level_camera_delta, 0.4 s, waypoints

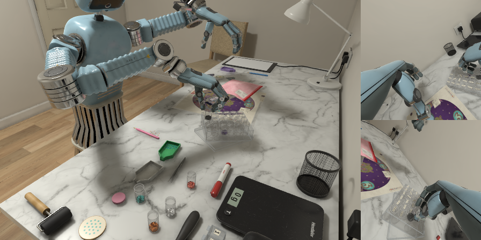R 102 365 721, 1 100 -3, 100 -2 -2, 21, tips 16 70 128, 25 108 128, 6 108 128, -11 103 123, -28 105 106. L 152 208 915, 0 100 0, -86 0 51, 108, tips 16 -23 126, 25 -155 127, 6 -155 127, -11 -156 122, -28 -156 103. Camera 483, 0 51 86, 100 -1 0

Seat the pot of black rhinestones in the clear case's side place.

R500514500500500500499t500501500i500499500m500500500r500499500l500499500 L500500500
